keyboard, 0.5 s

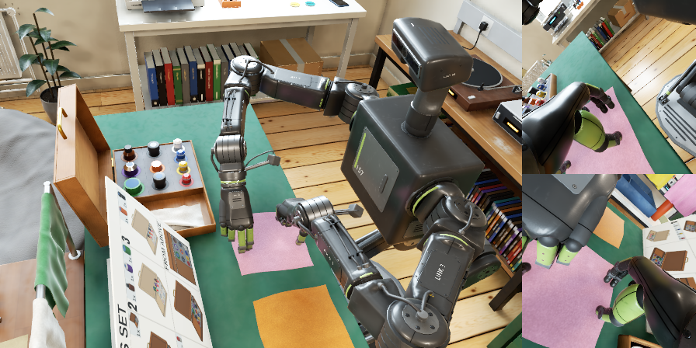R 18 830 638, 2 100 -2, 19 -3 -98, 43, tips 15 18 124, 24 76 125, 6 75 126, -10 40 66, -22 39 59. L 153 828 664, 0 100 2, 19 2 -98, 42, tips 15 -18 124, 24 -76 126, 6 -76 125, -10 -41 66, -21 -39 59. Base. Camera 1635, 5 69 72, 100 -8 0

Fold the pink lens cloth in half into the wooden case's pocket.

R> a1 f9 w1 L> a1 f10 s1
